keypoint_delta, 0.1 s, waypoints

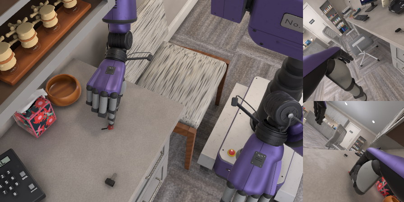R -165 1194 776, -12 85 -51, -18 -52 -83, 0, tips 37 78 140, 30 83 218, 11 76 130, -18 70 116, -39 68 104. L 278 1108 446, 0 100 0, 47 0 88, 168, tips 26 19 216, 37 -182 218, 7 -183 219, -22 -184 213, -49 -181 180. Camera 1214, 0 81 59, 100 0 0

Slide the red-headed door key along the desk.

R526499550501502505502503505t500500500i499499500m500500500r500500500l500500500 L501500499498501500499499500
